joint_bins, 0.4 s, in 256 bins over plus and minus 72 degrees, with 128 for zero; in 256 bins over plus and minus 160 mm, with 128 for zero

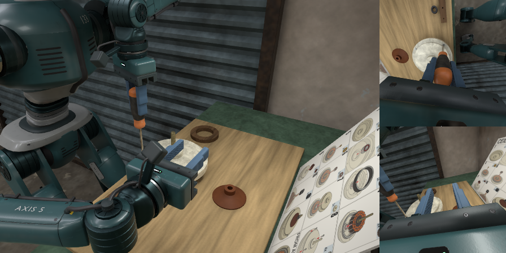R joints 55 39 -56 72 -29 65 -88, 542 -91 1022, -1 100 0, 100 1 0, 44. L joints 119 12 -102 105 -65 78 -23, 356 -21 1040, 1 0 -100, -94 34 -1, 29. Torso joints 384. Base. Camera 759 -464 1318, -44 75 -49, 86 51 0

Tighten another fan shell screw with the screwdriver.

128 128 128 128 128 128 128 102 139 125 117 128 139 118 210 0 128 128 128 128
